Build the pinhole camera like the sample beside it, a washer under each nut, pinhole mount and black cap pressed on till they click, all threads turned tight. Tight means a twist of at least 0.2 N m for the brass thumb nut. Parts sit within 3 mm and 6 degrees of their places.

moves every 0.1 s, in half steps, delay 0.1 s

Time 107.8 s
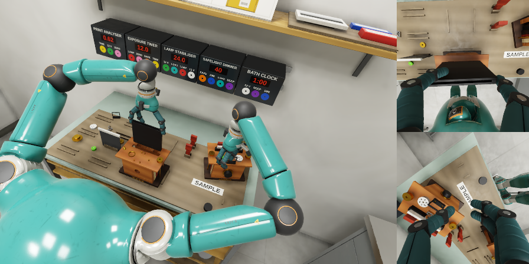C543 R549648373501600501428501431029t500476645i512522647m488522646e571617306 L469639403500600500592500460105t500569645i512466646m488427645e397598405

L489508476499500496500
L490506480
L497504492
L500504500
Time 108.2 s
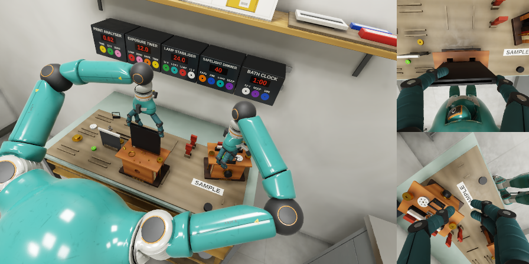C543 R549648373501600501428501431029t500476645i512522647m488522646e571617306 L468640399502600500591498460105t500569645i512466646m488427645e394599405

L500506500t500483503
L500506500
L500510500m500533505
L500528500
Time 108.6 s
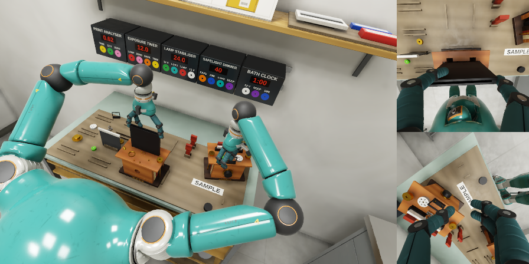C543 R549648373501600501428501431029t500476645i512522647m488522646e571617306 L468642399502600500591498460105t500569645i512466646m488428645e394599406

L500546500
L500558500
L500562500m500530505e498520511
L499566498e497522512
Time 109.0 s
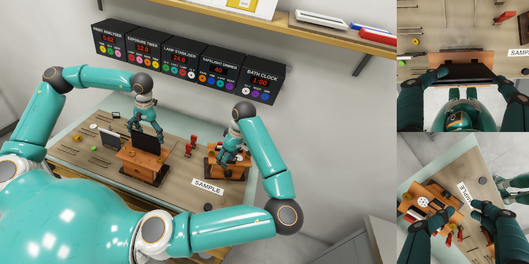C543 R549648373501600501428501431029t500476645i512522647m488522646e571617306 L468651399502600500591498460106t500570645i512466646m488429645e394603408

L499564498e497524512
Re499496496 L500558500m500531505
L500546500
L502524499
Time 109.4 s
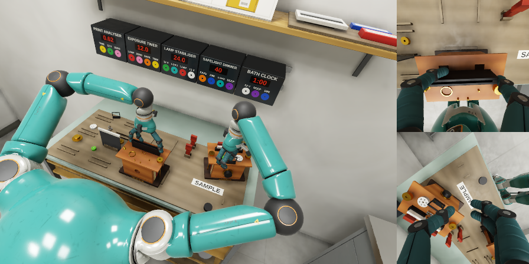C543 R549648373501600500428501431029t500476645i512522647m488522646e571617306 L468665399502600500591498460106t500570645i512466646m488429645e393608410

hold
L500500500
hold
Lt500487503m500523505
Lt500496501m500508502
Lt500501500i500499500m500499500
Lt500502500i500497500m500498500
Lt500503500i500496500m500497500
